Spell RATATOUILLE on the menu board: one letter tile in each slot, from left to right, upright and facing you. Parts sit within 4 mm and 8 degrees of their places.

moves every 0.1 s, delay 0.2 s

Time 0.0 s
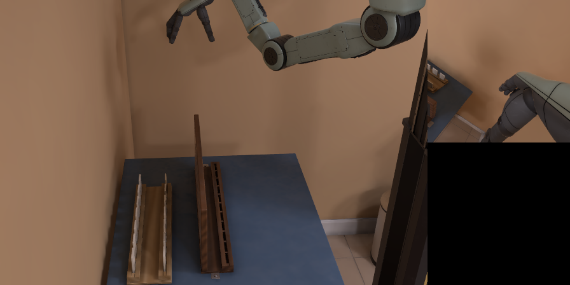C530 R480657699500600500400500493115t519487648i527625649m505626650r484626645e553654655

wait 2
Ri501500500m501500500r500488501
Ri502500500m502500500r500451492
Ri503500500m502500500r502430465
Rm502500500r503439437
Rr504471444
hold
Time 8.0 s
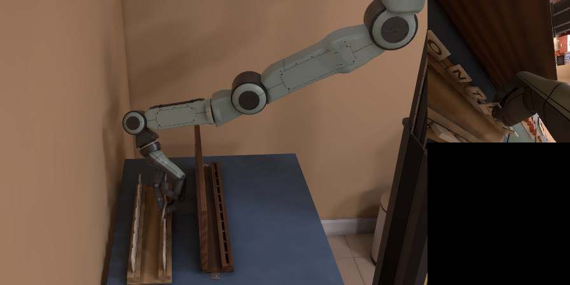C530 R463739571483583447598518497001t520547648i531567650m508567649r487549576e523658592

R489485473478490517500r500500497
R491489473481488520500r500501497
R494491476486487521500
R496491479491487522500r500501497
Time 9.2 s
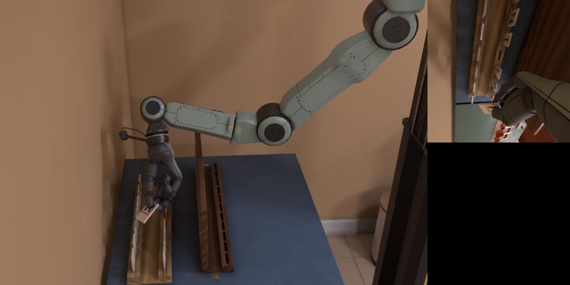C530 R459718543484537408540587528001t520547648i530567649m509567650r486551567e546685585

R516480484508484526500
R518479485510484525500
R520479485511484524500
R523479484511484524500
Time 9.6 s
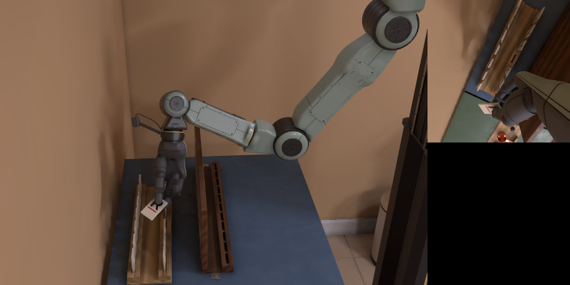C530 R466710536491543410495590544001t520547648i530567649m509567650r486551567e557693580

R526480484512485524500
R528481485514485523500
R530481485515484522500
R532484486516484520500
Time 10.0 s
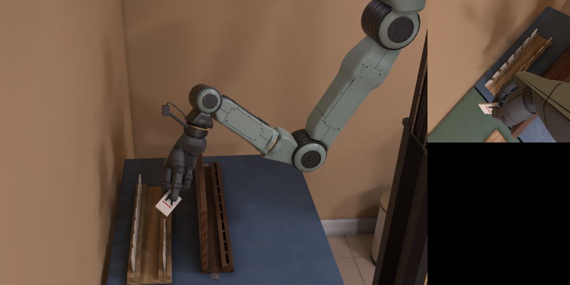C530 R477701530493557418452570553001t520547648i530567649m509567650r486551567e570699575

R534487487518484519500
R535492488520484518500
R535498490521484515500
R534507494523484512500
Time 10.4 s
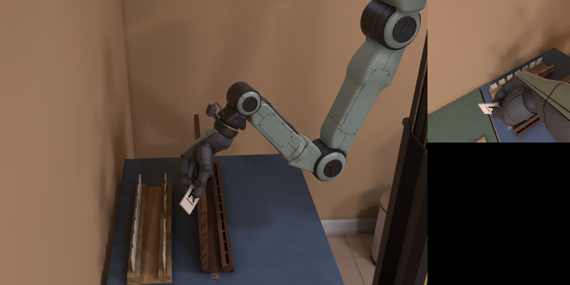C530 R491695525490575435422535552001t520547648i530567649m509567650r486551567e583704572

R531514498525485510500i500496499m499495497r500501500
R526520501526486508500
R522525504527486505500
R518528506528486503500
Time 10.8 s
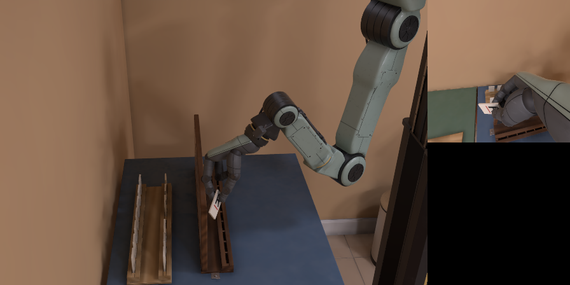C530 R506700524486592464408501538001t520547648i531567650m508566649r486551567e596707574

R515531507528487502500
R511533507528488501500
R508536507528488499500
R503539507528488498500
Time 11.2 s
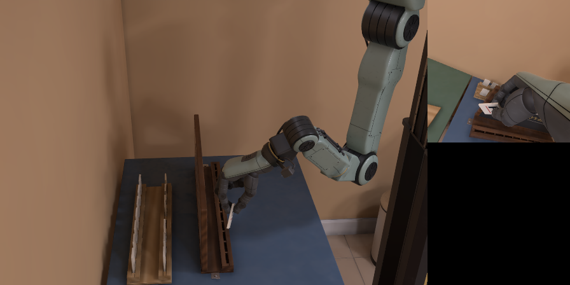C530 R514713529485599503402484515001t520547648i531567650m508566649r486552567e604709577

R498541506528488498500
R494541503521491498500
R491537500513495498500
R491529498506498499500
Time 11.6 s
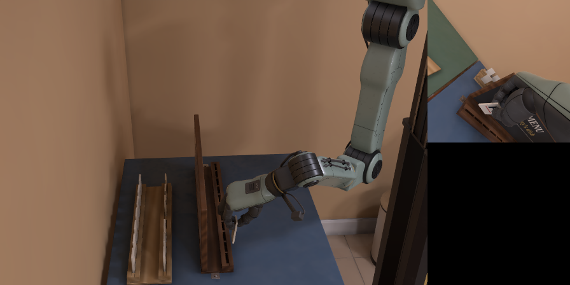C530 R514730533483589542401486490001t520547648i531567650m508566649r486552567e606709578

R493520497
R497510498
hold
R500500500
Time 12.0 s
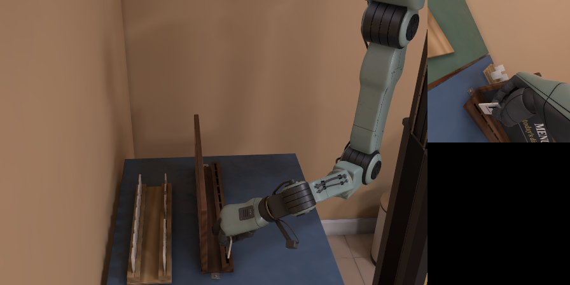C530 R510742533483586549402488487001t520547648i531567650m508566649r486552567e605709577

hold
hold
R501502500500502500500
R501503500500503500500
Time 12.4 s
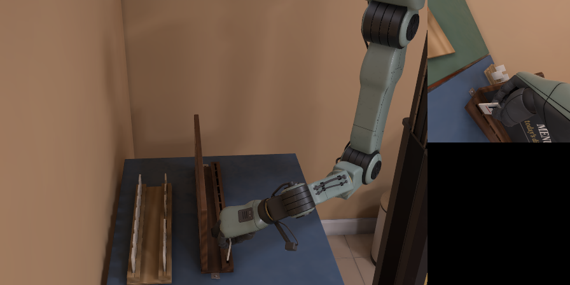C530 R510742532483586548402488487001t520547648i531567650m508566649r486552567e605709577

R501503500500502500500
R500503500
R500505500
R500506500
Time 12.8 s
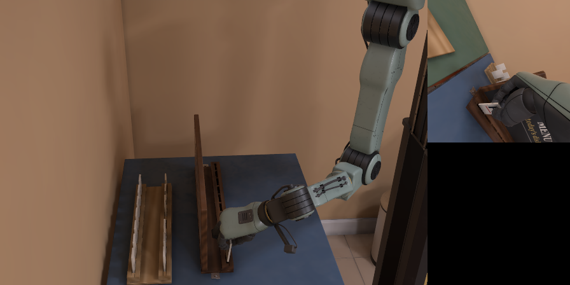C530 R511743532484586549401488490001t520547648i531567650m508566649r486552567e605709577

R499507500
R497508500
R496508500
R497507500
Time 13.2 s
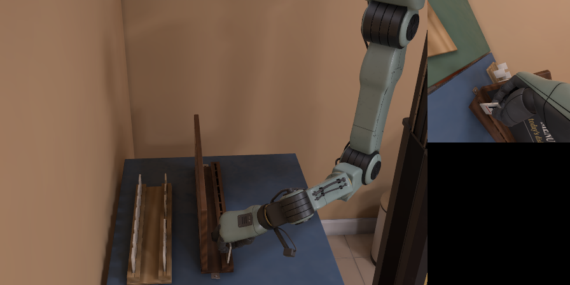C530 R510747532484586549401488490001t520547648i531567650m508566649r486552567e604709577

hold
R500501500
hold
hold
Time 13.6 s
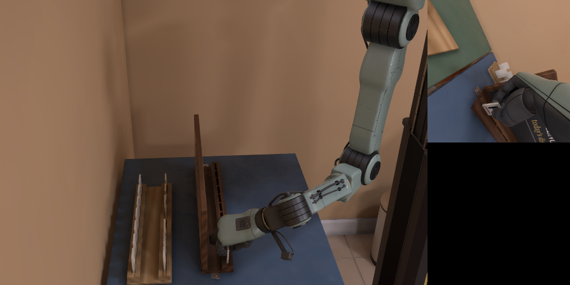C530 R509748532484586549401488490001t519547648i531567650m508567649r486552567e604708576

R501500500t501506498m500496498
R501499500t500502499i500499499m500498499
R501499500500501501500t500499500i500501500m500501500
hold
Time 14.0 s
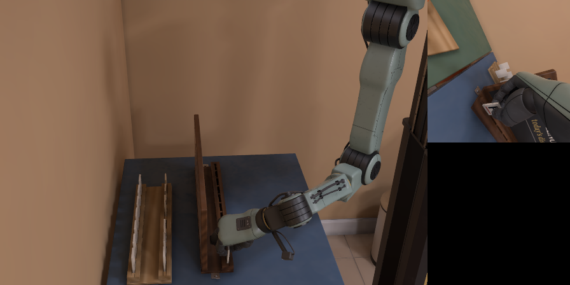C530 R510748532484586549401488489001t520546648i531567650m508567649r486552567e604709577

R500500500500500501500t500499500i500501500m500501500
Ri500501500m500501500
R500500500500500501500t500497500i500503500m500503500
R500498500t500493500i500506500m500506500r500499503
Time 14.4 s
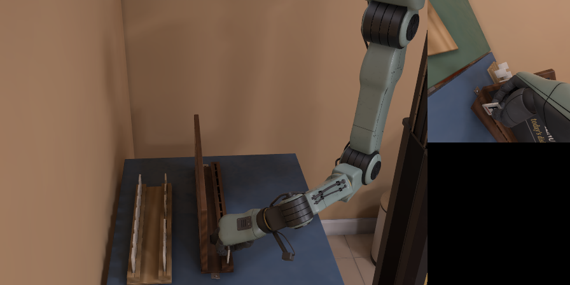C530 R510748532483586549401486490004t519545648i531568650m508568649r486552567e605709577

R501493500t500490500i500509500m500510500r501497507
R503486499500499500500t500491500i500508500r501497508
R507479497501497499500r500498508
R511476494504494498500
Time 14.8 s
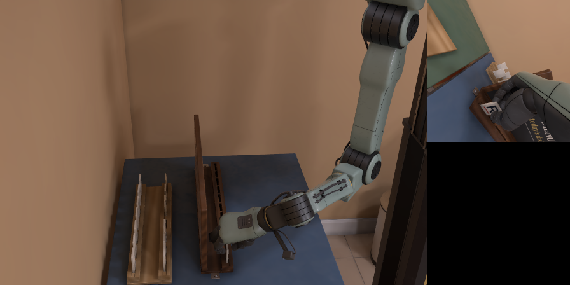C530 R510745532482586549402486490022t519536648i531577649m508578649r487549574e605709577

R510479487508486494500r500500504
R506485479512479490500
R498490476515477488500
R490494476516476486500
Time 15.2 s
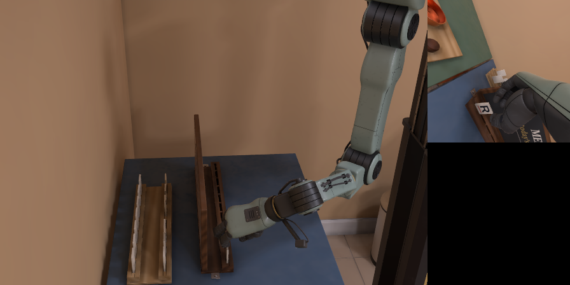C530 R514736527479581554405496468026t519534648i531579650m508579649r487548579e604708575

R484496478515476486500
R481498480514475486500
R480499482514475485500
R479499483514475485500
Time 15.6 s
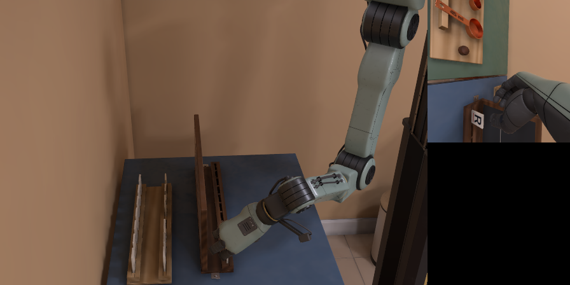C530 R508734517472572564426526439026t519534648i531579650m508579649r487548580e595706565

R478499486512475485500
R477499489511474485500
R476499493510474485500
R475499498510474485500
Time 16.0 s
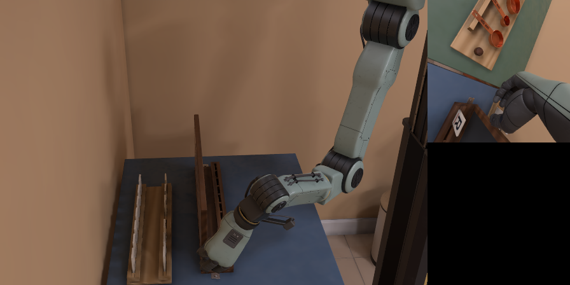C530 R498733511463566566462554425026t519534648i531579650m508579649r487548580e583700556

R474499501509474484500
R474498503508473484500
R474497506506473484500
R474498508504473483500
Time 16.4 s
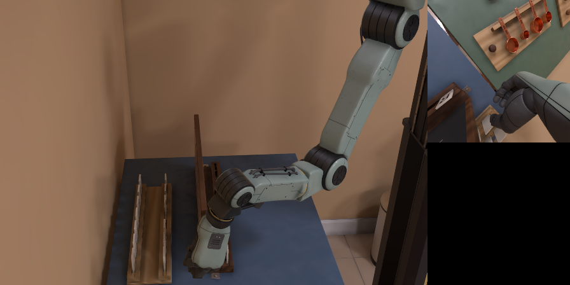C530 R486733510453566558508569428026t519534648i531579650m508579649r487548580e570693550

R474497509503473483500
R475496510501473483500
R476496511499473483500
R477497513497473484500
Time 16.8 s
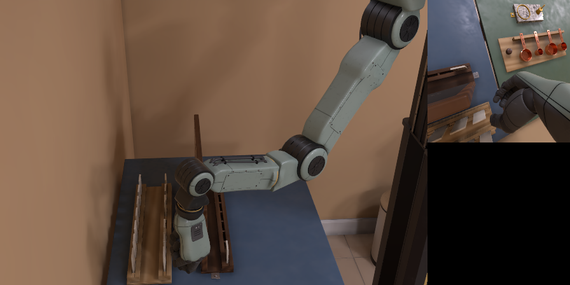C530 R474732513451577541554564445026t519534648i531579650m508579649r487548580e554682548

R480497513495475485500
R483498513493477486500
R487500514492478487500
R492503515491478488500
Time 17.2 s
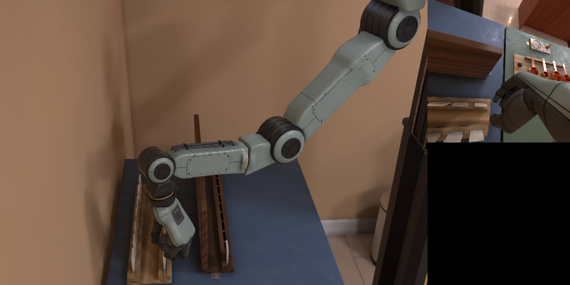C530 R466732517459590517584545469026t519534648i531579650m508579649r487548580e539669550

R497506515490480489500
R501509515490482491500
R504512514491484493500
R505511511493488495500
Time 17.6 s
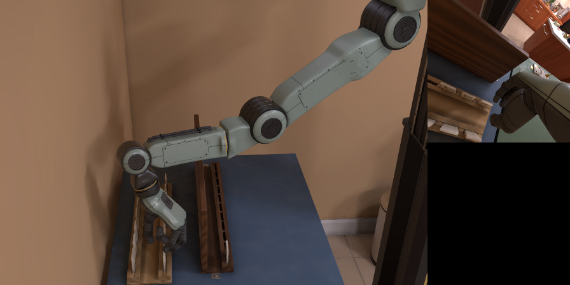C530 R464734523473596492596526492026t519534648i531579650m508579649r487548580e529659555

R504508507495492497500
hold
R501501501500499499500
hold
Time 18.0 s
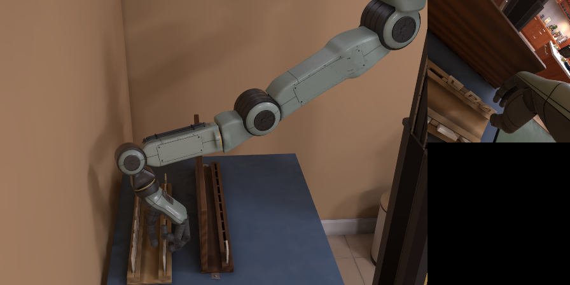C530 R466738526480596482598521503026t519534648i531579650m508579649r487548580e527657557

hold
R500508500500501502500t500501500i499499500m500498500
R501516500500501504500t500504500i499496500m500496500
R502519500500501504500
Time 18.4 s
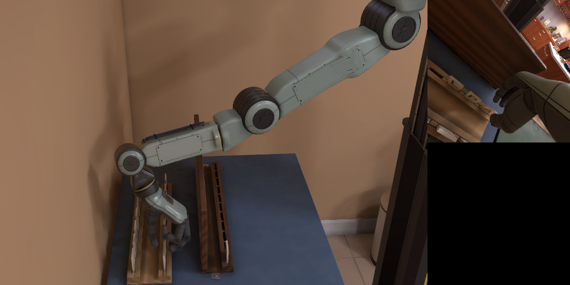C530 R466740526480596482598521503026t519534648i531579650m508579649r487548580e527657557

R501516500499501504500i500496500m500496500
R500512500499500503500t500503500i500496500m500496500
R500507500i500496500m500496500
R500502500500500501500t500503500i500496500m500496500
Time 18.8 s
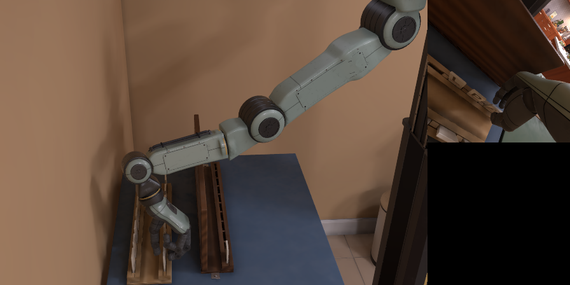C530 R467747526474595481596526502017t519538648i530574650m508574650r487548580e531663558

Rt500503500i500496500m500496500
Ri500496500m500496500
Rt500503500i500496500m500496500
Rt500503500i500496500m500495500
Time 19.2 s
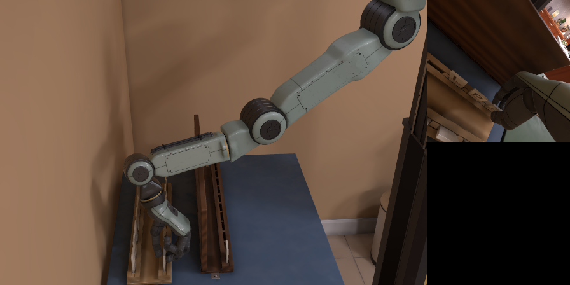C530 R467747526474595481596527502009t520541648i530569650m508569650r487548580e531664558

R500499500t500503500i500496500m500495500
R500492500500500498500t500499500i500495500m500498500
R499483500501500496500t500502499i500499499
R496474500501501497500t501507498i499499499m500498498r500500498
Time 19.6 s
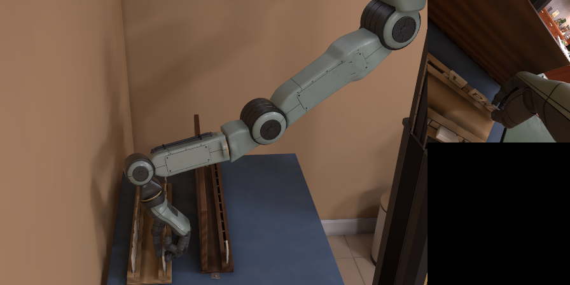C530 R467746526475595481597526502004t520542649i531565650m508565650r487548580e531663558

R494470499502503498500t501512497i499498499m500496498r500500496
R493474499503507502500t501510497
R493481499504511506500t500508498i499495498m499496498r500500496
R495486499504512507500i499494498m499495498r500500497
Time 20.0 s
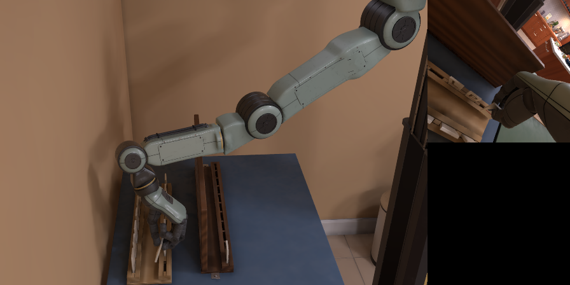C530 R464734526475596486597525497001t520545648i530566650m509565650r487548576e529660557

R494485498504513508500t500508498r500500497
R496484499503516509500r500501497
R499483500503518511500
R502482501502519512500i499496498r500501497
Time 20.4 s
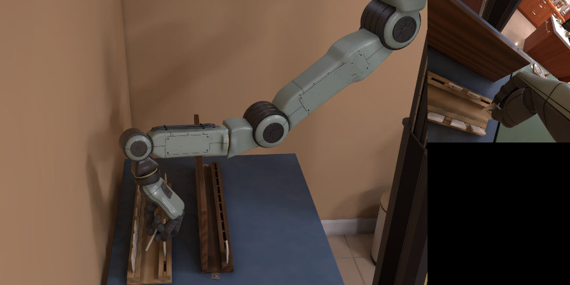C530 R461727526462592498590537478001t520544648i530564650m508564650r487549573e535668558

R505481501501520512500
R506481502501520512500r500501497
R509480502499521512500
R512478503498523512500
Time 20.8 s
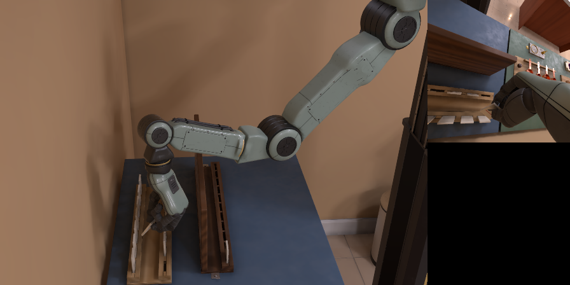C530 R462718527447584514572553455001t520545648i530565650m508564650r487550569e544679559

R515477504497524513500r500501499
R519475505495525514500
R522474506493526514500
R523474507491527513500
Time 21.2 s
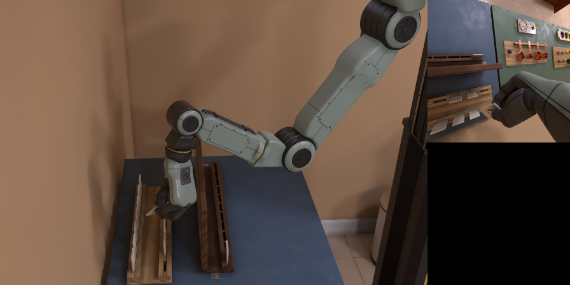C530 R469707530439573531538561430001t520545648i530565650m508564650r487551568e556688560

R523475507490526512500
R524476507489525512500
R526478508487526512500
R527480508485525511500
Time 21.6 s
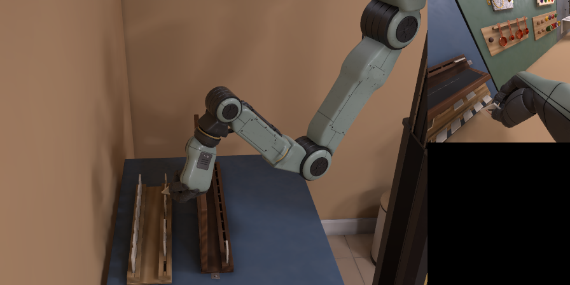C530 R479695533441568544495551414001t520545648i530565650m508564650r487551568e567696562

R527483508484524509500
R528487509483524508500
R529493509482524506500
R530501509481524504500
